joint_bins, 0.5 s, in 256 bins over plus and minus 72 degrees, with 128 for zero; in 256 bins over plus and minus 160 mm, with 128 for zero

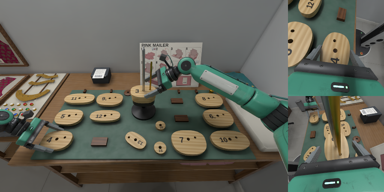R joints 69 36 -68 95 107 -56 135, 620 -11 990, 2 81 -58, 100 1 5, 107. L joints 87 89 -114 106 133 -59 87, 420 414 840, 0 -71 -71, -100 -4 4, 94. Torso joints 603. Base. Head 0 44. Camera 137 3 1398, 72 0 -70, 0 -100 0

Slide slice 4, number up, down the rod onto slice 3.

133 147 129 144 114 128 115 248 128 128 128 128 128 128 128 194 128 128 128 128 128 128
